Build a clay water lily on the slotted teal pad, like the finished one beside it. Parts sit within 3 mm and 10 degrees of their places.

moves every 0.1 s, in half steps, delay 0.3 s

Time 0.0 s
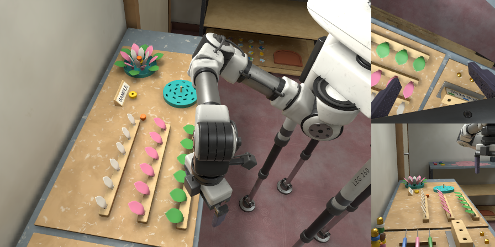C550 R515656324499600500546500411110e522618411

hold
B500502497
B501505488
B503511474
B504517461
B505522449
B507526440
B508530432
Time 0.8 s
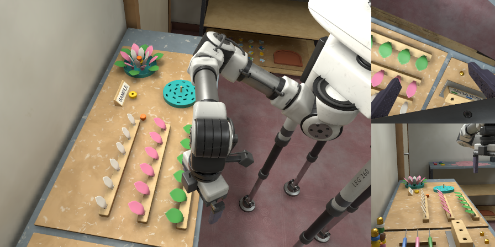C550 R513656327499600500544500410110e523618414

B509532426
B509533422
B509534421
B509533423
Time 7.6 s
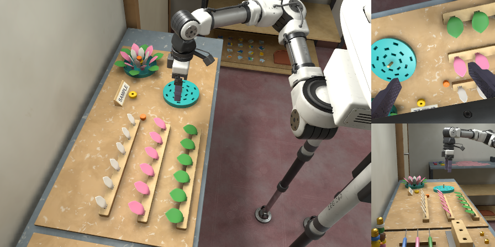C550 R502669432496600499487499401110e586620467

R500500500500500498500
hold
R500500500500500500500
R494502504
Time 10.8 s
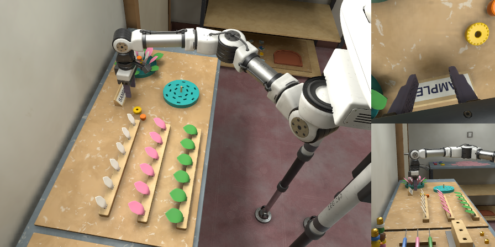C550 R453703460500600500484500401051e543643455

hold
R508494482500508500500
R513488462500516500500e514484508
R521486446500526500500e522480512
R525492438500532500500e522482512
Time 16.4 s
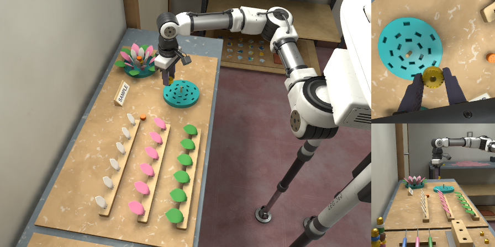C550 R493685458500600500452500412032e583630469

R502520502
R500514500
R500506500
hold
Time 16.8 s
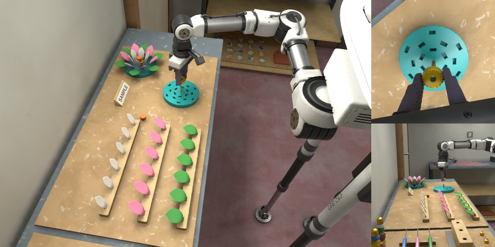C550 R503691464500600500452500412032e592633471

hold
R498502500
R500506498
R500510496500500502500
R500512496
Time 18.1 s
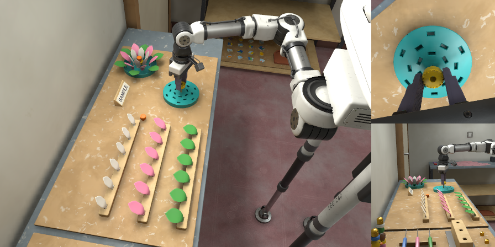C550 R502697464499600500452500412032e593636471

R500510500
R500510500
R500510500
R500510500
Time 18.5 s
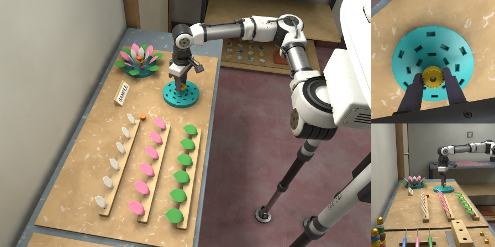C550 R502699464499600500452500412032e592637472

R500510500
R500510500
R500510500e500498500
R500508500
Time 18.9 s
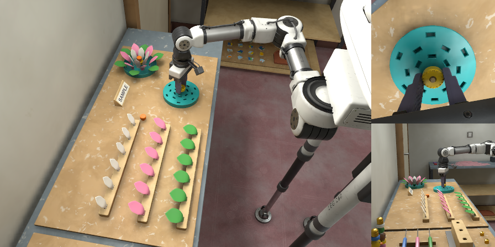C550 R502701464499600500452500412032e592638472

hold
hold
hold
R500500500500500500510
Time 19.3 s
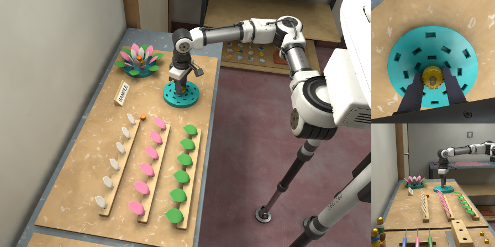C550 R502703464499600500452500412032e592639472

R500500500500500500507
hold
hold
hold
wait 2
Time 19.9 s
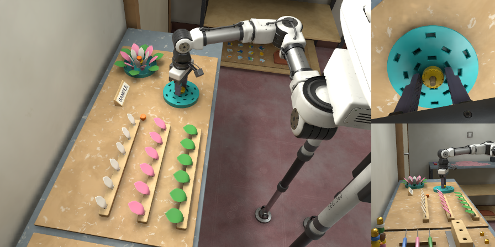C550 R502703464499600500452500412039e592639472

hold
R500480500
R500458500
R500436500
R496430496500498500500e494460492
R478438480500482500500
R455454461500460500504
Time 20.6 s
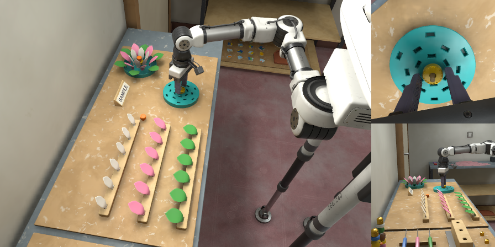C550 R502699464499600500452500412039e593637472

R435472441500436500500
R421486429500418500500e412506489
R415496423500408500500e404506483
R415500421500406500500e402508477
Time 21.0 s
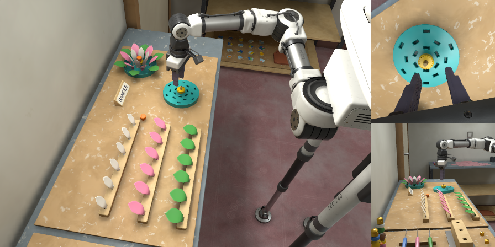C550 R498687460499600500464500407039e588631470

R417504423500410500500e402512471
R419510427500420500500e406516467
R431522439500440500500e422518469
R447532451500462500500e442520475
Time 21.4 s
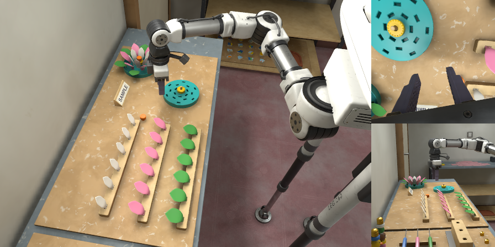C550 R482685445500600500524500403043e569633467

R472542474500482500500e466524486
R490548490e490524498
R500550500e500526504
R500546500e502522504
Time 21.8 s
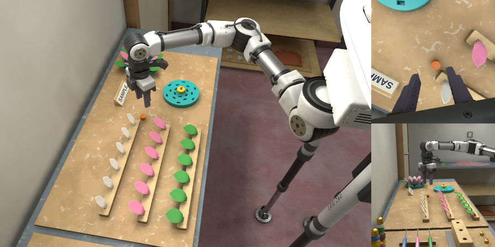C550 R467689432500600500564500423043e552636461

R500534500
R500522502
R500510502
R500504500
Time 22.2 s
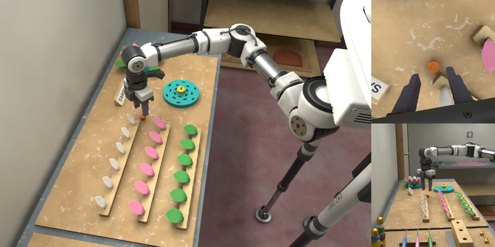C550 R466699430500600500566500425043e551641460

hold
hold
R502512498
R504524498
R504530498
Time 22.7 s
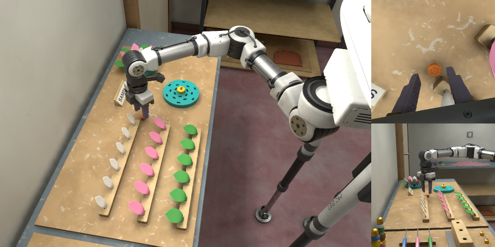C550 R466702430500600500566500425043e551643461

R502526500
R502520500
R500512500
hold
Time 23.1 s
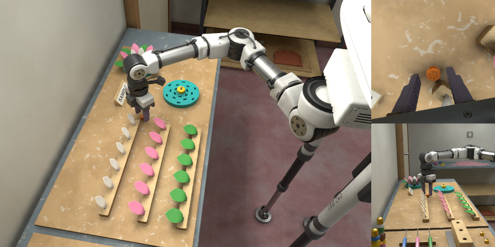C550 R467706430500600500566500425043e551645461

hold
R500500500500500500477
hold
hold
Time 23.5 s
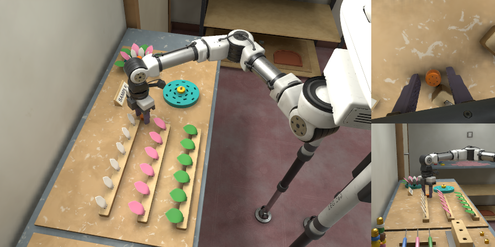C550 R467709430500600500566500425043e551646461

hold
hold
hold
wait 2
R500488500500500500497
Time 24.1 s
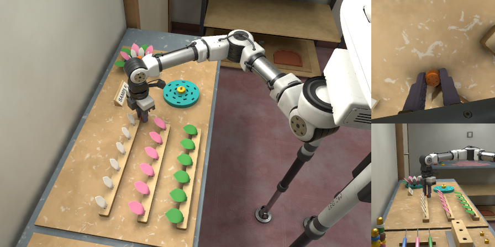C550 R467709430500600500566500425022e551646461

R500474500500500500497e502484500
R500454500500500500497e506468500
R500436500
R500418500
R500416500
R500444500
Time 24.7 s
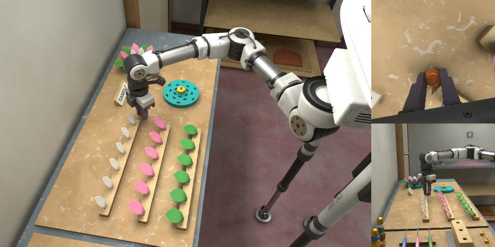C550 R467704430500600500566500425022e551643461

hold
hold
hold
hold
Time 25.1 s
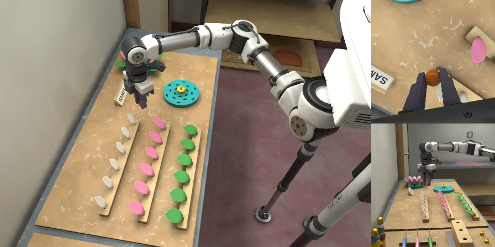C550 R467689430500600500566500425022e551637460

hold
R516488514500504500500e518488508
R534478532500508502500e540480517
R557476555500514502500
R573486569500518500500
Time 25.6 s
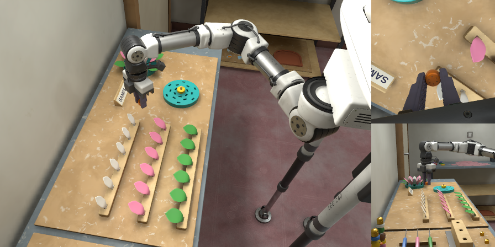C550 R467689430500600500566500425022e551637460

R583494577500522500500
R585498579500524500500e598498529
R585502579500524500500e598498523
R583508577500520500500e594502517
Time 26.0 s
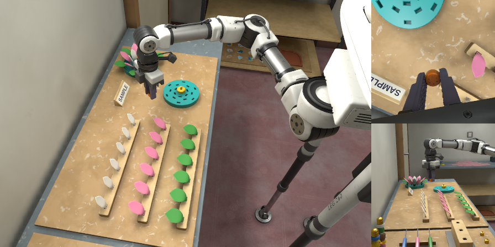C550 R477685440500600500559501419022e563634465

R575520569500516500500e584514513
R561532555500512498500e568520509
R534538532e538520505
R512536512e510512502
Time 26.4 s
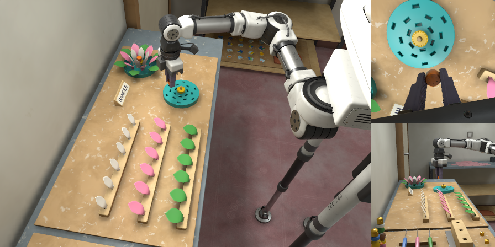C550 R494685456499600500545501411022e583634470

R500526502
R498516500500500500500
hold
hold
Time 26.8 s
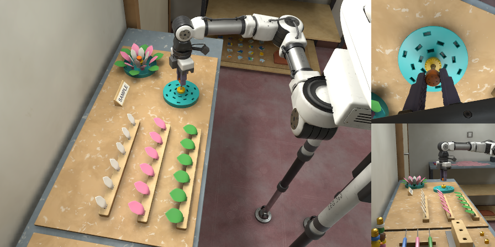C550 R503692464500600500540500408022e592638472

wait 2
R502504500
R502506500
R502508498
R500508498
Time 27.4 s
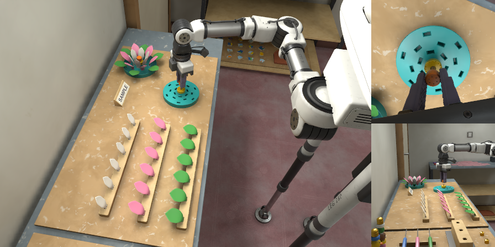C550 R502694464500600500540500408022e592639472

R500510500
R500512500
R500512500
R500512500
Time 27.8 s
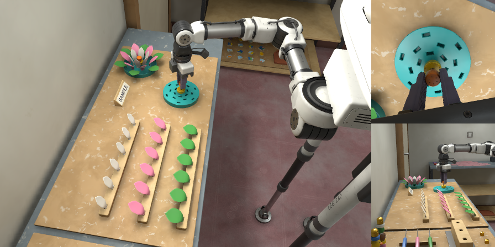C550 R503696463500600500540500408022e593640472

R500510500
R500510500
hold
hold
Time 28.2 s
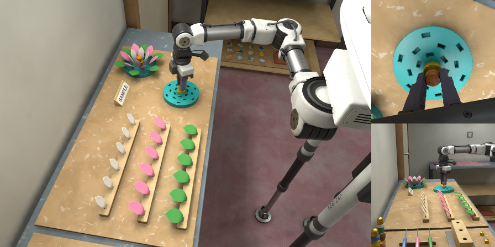C550 R503698463500600500540500408022e592641472

hold
R500500500500500500507
hold
hold
hold
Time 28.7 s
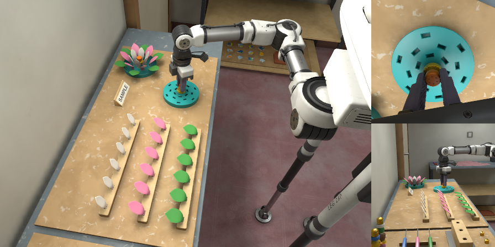C550 R503699463500600500540500408022e592642472

hold
hold
R500482500
R500462496500502500500
R504454472502510500500e500468496
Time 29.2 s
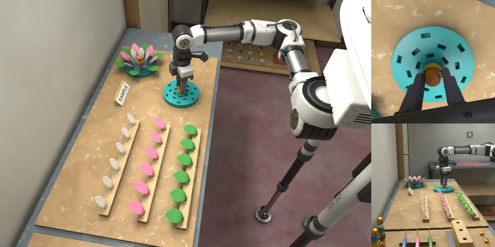C550 R503699463500600500540500408029e592642472

R509458440502518498525e498468496
R515472410502528496500e494470496
R516484390500538496500e484472494
R518494382500544496500e478476494
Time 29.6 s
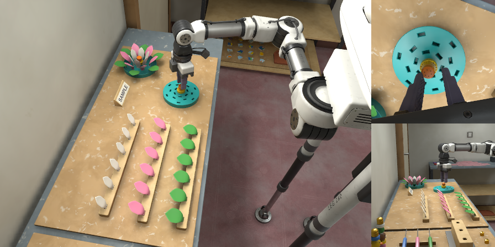C550 R503692460500600501536501407029e592639472

R518498380500544494500e470476494
R518504382498542494500e460480493
R516510388498538496500e456482491
R513522404498528496500e456492493
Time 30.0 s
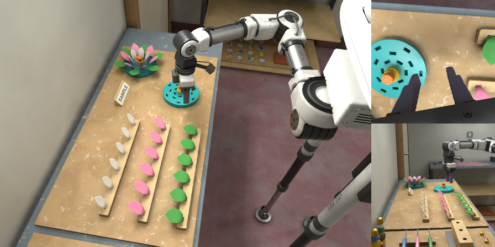C550 R507689438502600501510501401050e590633471

R511530426500518498500
R505530458
R502522484
R500512498
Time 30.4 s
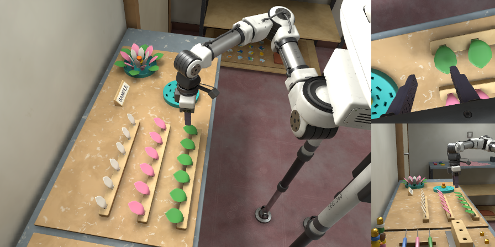C550 R510692416505600499487500401054e581629469

hold
hold
R500504498
R500508494
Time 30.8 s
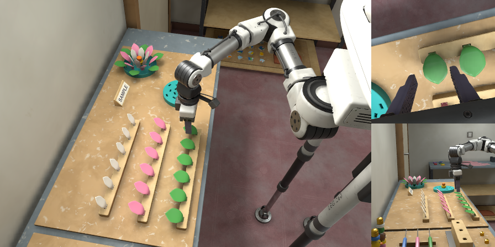C550 R510696412505600499485500401054e578630469

R502514494
R502520498
R502522500
R500520500
R500514500
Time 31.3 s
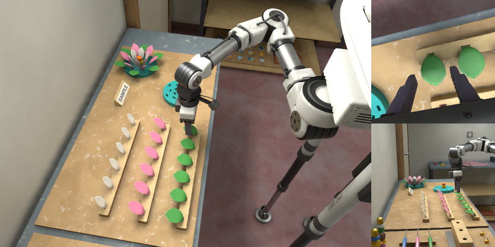C550 R511698412505600499485500401054e577631469

R500508500
hold
hold
R500500500500500500485
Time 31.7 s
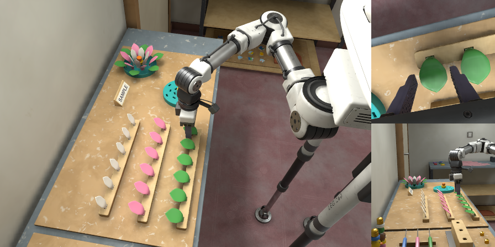C550 R511702412505600499485500401054e577633469

hold
hold
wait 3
R500500500500500500497
R500500500500500500497
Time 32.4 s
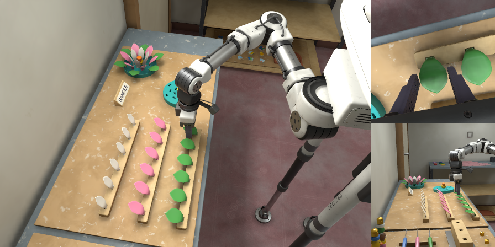C550 R511702411505600499485500401041e577634469

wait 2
R500492500
R500482500
R498468500e502480496
R498454500e506474496
R500442500e508468494
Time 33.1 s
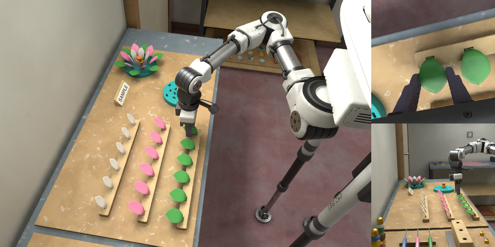C550 R511701411505600499485500401041e577633469

R500440500
R500460500
hold
hold
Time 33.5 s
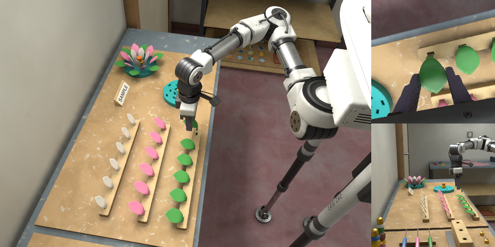C550 R511691411505600499485500401041e578629468

hold
hold
R488486518500496500500
R477472538500488500500
R457472567500478502500
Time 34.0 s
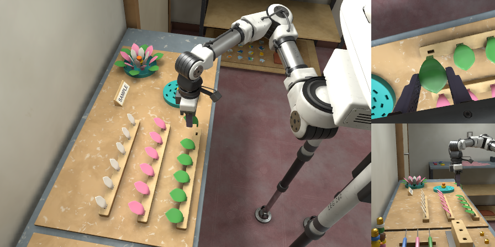C550 R511688411505600499485500401041e578626468

R441482589500468502500e494512502
R431494605500460502500e490514502
R430498609500458504500
R428504611500458506500
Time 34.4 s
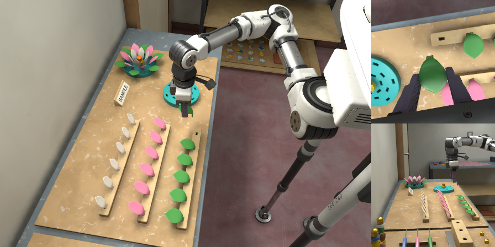C550 R504683421504600500496500400041e579627468

R430510607502462504500
R439524591502470502500e468520496
R453536571502480502500e472520496
R477548542e492526502
